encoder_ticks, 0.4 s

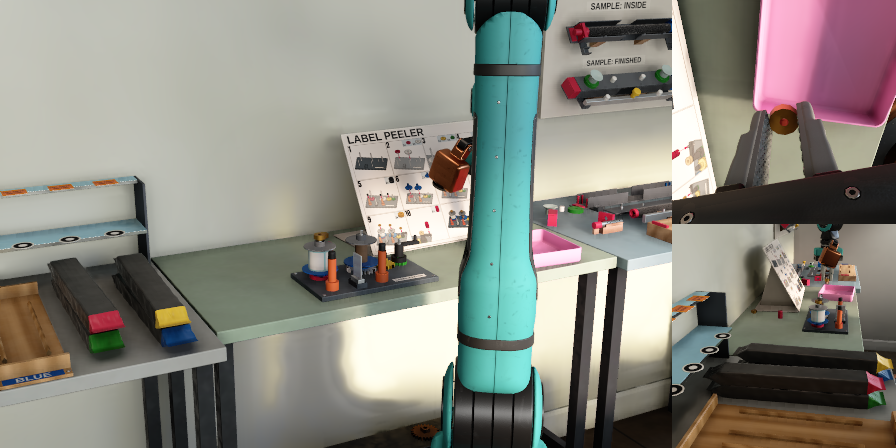R joints 18 -1 119 0 61 -141, 580 -167 91, 0 -1 -100, -84 -55 0, 21. Camera -1042 405 568, 95 -15 -28, -16 -99 -1
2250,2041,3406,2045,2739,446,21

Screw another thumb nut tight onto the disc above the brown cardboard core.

2107,1974,3456,2045,2760,300,13
